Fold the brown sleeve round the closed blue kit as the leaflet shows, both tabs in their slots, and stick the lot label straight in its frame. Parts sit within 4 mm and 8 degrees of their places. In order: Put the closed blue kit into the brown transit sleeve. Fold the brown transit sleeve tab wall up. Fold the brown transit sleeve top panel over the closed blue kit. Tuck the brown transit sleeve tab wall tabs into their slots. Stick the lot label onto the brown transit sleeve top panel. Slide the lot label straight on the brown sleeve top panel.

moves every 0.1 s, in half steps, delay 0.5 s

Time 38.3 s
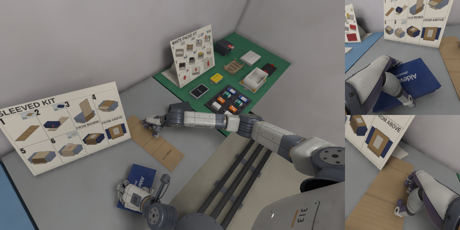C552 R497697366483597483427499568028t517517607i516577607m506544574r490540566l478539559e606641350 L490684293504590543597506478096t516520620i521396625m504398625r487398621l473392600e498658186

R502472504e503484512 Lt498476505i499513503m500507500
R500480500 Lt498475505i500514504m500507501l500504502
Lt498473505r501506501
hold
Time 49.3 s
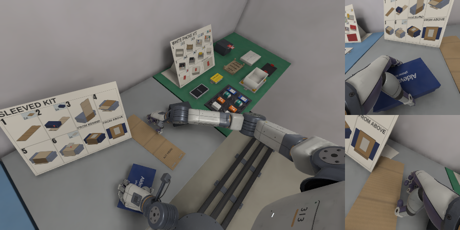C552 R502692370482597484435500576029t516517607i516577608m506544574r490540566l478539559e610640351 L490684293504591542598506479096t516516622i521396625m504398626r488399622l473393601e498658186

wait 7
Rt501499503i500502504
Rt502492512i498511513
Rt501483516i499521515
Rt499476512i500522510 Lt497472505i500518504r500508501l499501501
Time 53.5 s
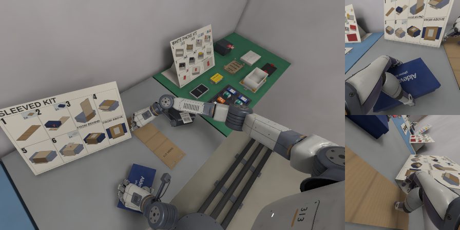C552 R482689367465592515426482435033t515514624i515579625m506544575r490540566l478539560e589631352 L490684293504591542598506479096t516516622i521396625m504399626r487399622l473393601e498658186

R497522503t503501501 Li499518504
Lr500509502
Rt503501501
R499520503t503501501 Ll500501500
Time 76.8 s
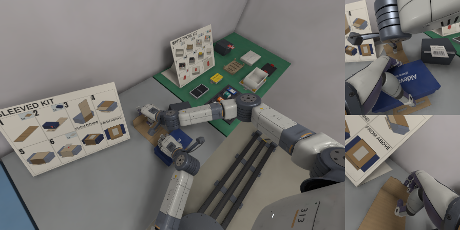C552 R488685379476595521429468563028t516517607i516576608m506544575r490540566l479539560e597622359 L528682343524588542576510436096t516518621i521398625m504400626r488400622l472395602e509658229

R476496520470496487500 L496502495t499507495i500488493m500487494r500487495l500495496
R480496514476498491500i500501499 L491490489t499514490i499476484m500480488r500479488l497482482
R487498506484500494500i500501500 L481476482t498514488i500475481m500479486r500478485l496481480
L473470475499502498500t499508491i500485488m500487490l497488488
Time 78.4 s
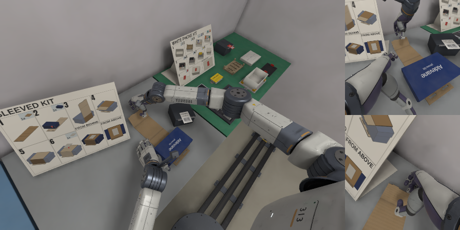C552 R479681384494598483425507566029t516517607i516577608m506544575r490540566l479539560e579613356 L510681327539586534564501423096t515536606i521370607m504370608r487369604l469375583e490651211

hold
R500498500 L500500500
R501498497
hold
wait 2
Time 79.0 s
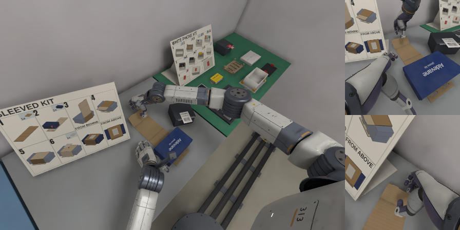C552 R479681384494598483425507566029t516517607i516577608m506544575r490540566l479539560e579613356 L508681326541585532563499422096t515536606i521370607m504370608r487369604l469375583e489650210

Rt500499501i500501502
Rt501496508i500507510m500501511r500499505l500499501
Rt503487515i501517516m499511532r499501524l501498514
Rt499478515i503523513m498541546r497527550l499510538
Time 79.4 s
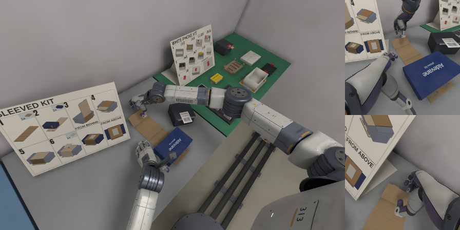C552 R479681384494598483425507566029t516517607i516577608m506544575r490540566l479539560e579612356 L508681326541585532563499422096t515536606i521370607m504370608r487369604l469375583e489650210

Rt498478507i505516505m499554536r496558548l494542545
Rt498486501i504505501m500542515r499557526l491562526
Ri502503499m500521501r500538503l495551502
Rt500497499m500512499r501517498l500521495
Rr500508499l500508496
Rm500504500
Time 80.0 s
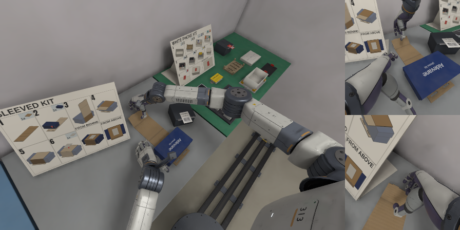C552 R479681384494598483425507566060t518503622i517597625m505558610r489543597l480537579e579612356 L508681326541585532563499422096t515536606i521370607m504370608r487369604l469375583e489650210

Rl499504498
hold
hold
hold
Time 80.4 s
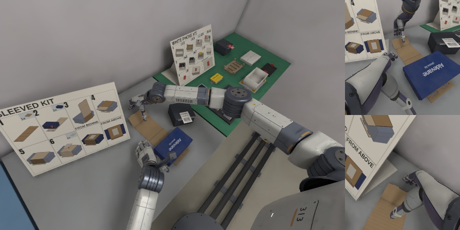C552 R479681384494598483425507566096t516489623i521603625m504603625r488604622l473599605e579612356 L508681326541585532563499422096t515536606i521370607m504370608r487369604l469375583e489650210

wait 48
R506506499495498494500
R514514498487496486500
R522522494483496481500
R526524490482496480500
R529518482486496484500e497498499
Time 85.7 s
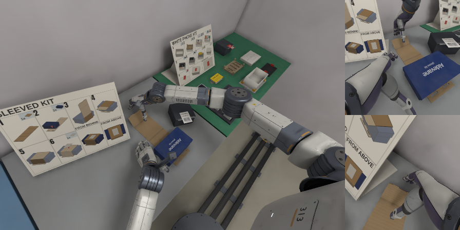C552 R479681384494598483425507566096t516488623i521604625m504606625r488607622l472604602e579612356 L508681326541585532563499422096t515536606i521370607m504370608r487369604l469375583e489650209

R529506478
R528482479496498495500
R526464479496498495500
R522448481496498495500
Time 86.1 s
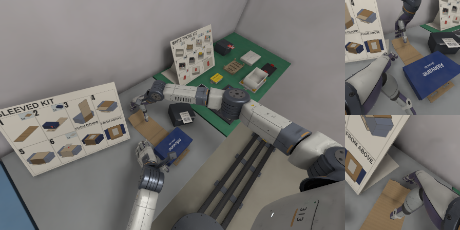C552 R482683383502597476424517563096t516488623i521605625m504606625r488607622l472604602e577613354 L508681326541585532563499422096t515536606i521370607m504370608r487369604l469375583e489650210

R520442482496500495500
R520440482496500495500
R524438480496498495500e524464520
R531432472495498494500
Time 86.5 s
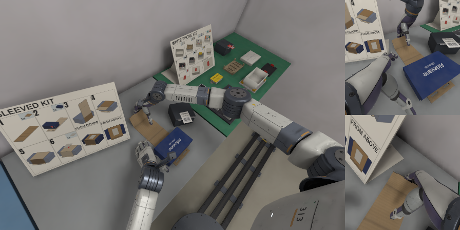C552 R488684379509595469425527560096t516488623i521606624m504606625r488607622l472604602e579612356 L508681326541585532563499422096t515536606i521370607m504370608r487369604l469375583e489650209

R540428466495498494500
R544430462495498494500
R549434458494498496500
R555440451494500496500
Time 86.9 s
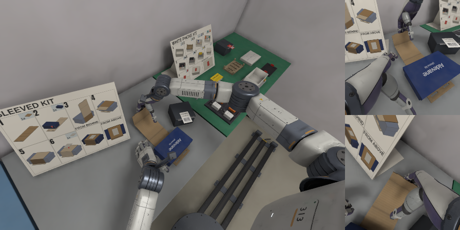C552 R492675375512594467425530559096t516488623i521605624m504606625r488607622l472604602e585607361 L508681326541585532563499422096t515536606i521370607m504370608r487369604l469375583e489650209

R561444446495500494500
R563452445495498494500e551474512
R563462445495498494500m500498501e551474510
R550474455
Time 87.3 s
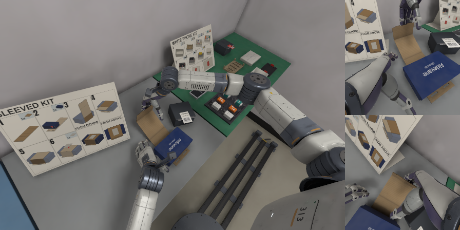C552 R499661370516592465426535558096t516488623i521605624m504607625r488607622l472604602e593599365 L508681326541585532563499422096t515536606i521370607m504370608r487369604l469375583e489650209

R533484472
R508498494m499497501
R486508513m499497500
R462518533
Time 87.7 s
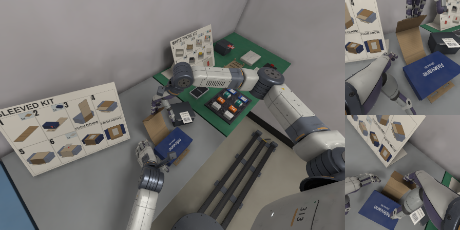C552 R510648360519591462427538556096t516488623i521605624m504608625r488607622l472604602e604594368 L508681326541585532563499422096t515536606i521370607m504370608r487369604l469375583e489650209

R445528547497500499500
R435538556497500499500
R436544558499500498500
R439552554499500498500
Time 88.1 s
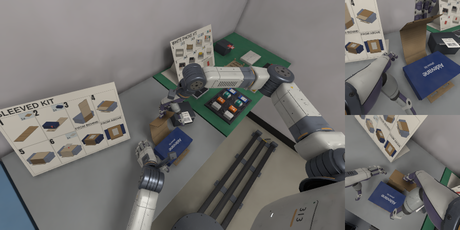C552 R519643352520590461427540555096t516488623i521605625m504607626r488607622l472604602e610592369 L508681326541585532563499422096t515536606i521370607m504370608r487369604l469375583e489651210

R442560551499498498500m500500501
R446568546499498498500e424526469
R451572542499500498500e426526463
R458572537499500498500
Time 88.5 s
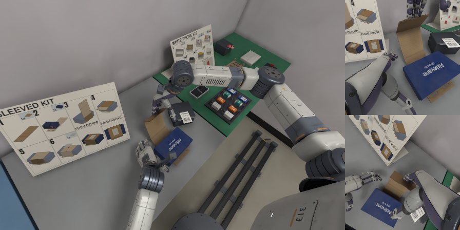C552 R510648360521589460427542555096t516488623i521605625m504605625r488607622l472604602e601595367 L508681326541585532563499422096t515536606i521370607m504370608r487369604l469375583e489651210

R464568532499500498500m500501499
R475554522
R484538514500500500500
R494520507
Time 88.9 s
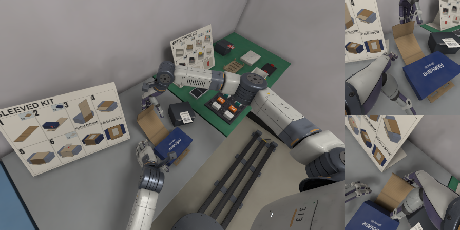C552 R498660371523588459428544553096t516488623i521605625m504606626r488607622l472604602e586600362 L508681326541585532563499422096t515536606i521370607m504370608r487369604l469375583e489650210

R497506503
hold
hold
hold
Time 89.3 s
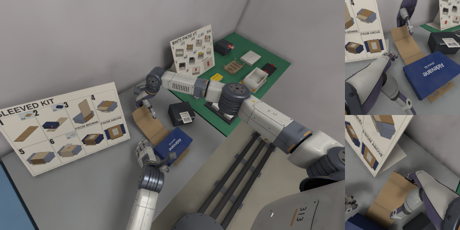C552 R491673377525587457428546552096t516488623i521605625m504606625r488607622l472604602e571606353 L508681326541585532563499422096t515536606i521370607m504370608r487369604l469375583e489650210

hold
hold
R499500503
hold
hold
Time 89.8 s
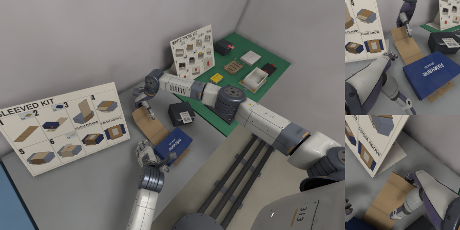C552 R490676378525587457428546552096t516488623i521605625m504606625r488607622l472604602e569608351 L508681326541585532563499422096t515536606i521370607m504370608r487369604l469375583e489650210

hold
hold
hold
hold
hold
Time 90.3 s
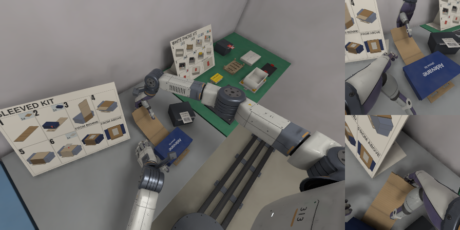C552 R490676378525587457428546552096t516488623i521605625m504606625r488607622l472604602e568608351 L508681326541585532563499422096t515536606i521370607m504370608r487369604l469375583e489650209

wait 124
R513500490497500497500
R526498479494500496500
R540494471491498495500
R548484465489498496500
R548462461e572482542
R545440460e569468541
R543430460e564464534
R547432459
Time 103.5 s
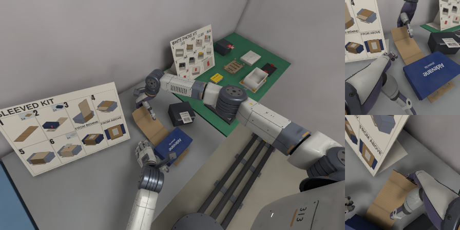C552 R492676376526586456429548551096t516488623i521605625m504606625r488607622l472604602e572608353 L508681326541585532563499422096t515536606i521370607m504370608r487369604l469375583e489650209

R552436454
R555444451 L501500502
R559452447 L508500507
R563462445 L517500514
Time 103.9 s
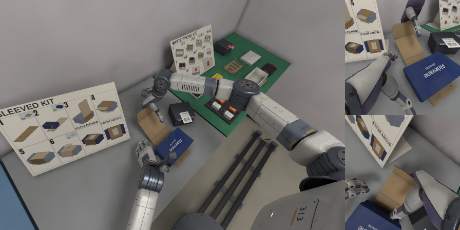C552 R501668369528584452429551549096t516488623i521606624m504606625r488607622l471604602e586604361 L508681326541585532563499422096t515536606i521370607m504370608r487369604l469375583e489650209

R566474441e564484510 L526502523
R566486441 L532502527
R561498446 L532506523
R554506454 L529508515
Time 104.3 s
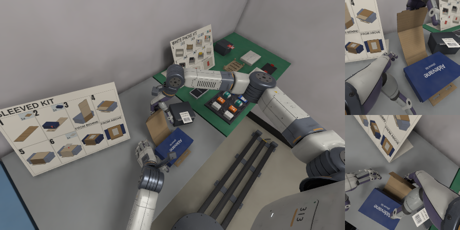C552 R512656359527584453429551549096t516488623i521605624m504606625r488607622l471604602e599599366 L508681326541585532563499422096t515536606i521370607m504370608r487369604l469375583e489650210

R541510464 L522512505
R530510473m501500500 L514512498
R517506484
hold
